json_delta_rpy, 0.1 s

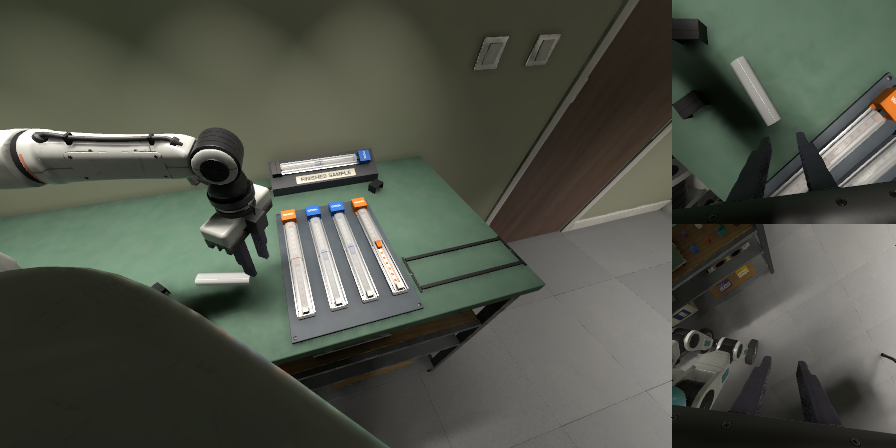R 259 -400 153, 0 0 -100, 8 -100 0, 38. L 315 341 67, 0 5 -100, 99 16 1, 38. Base. Head 30 46. Camera 140 40 498, 60 35 -72, 50 -87 0

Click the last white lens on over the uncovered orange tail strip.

{"left": {"position": {"x": -11.7, "y": 18.8, "z": -3.1}, "rotation": {"roll": -0.5, "pitch": -0.3, "yaw": 5.1}}}
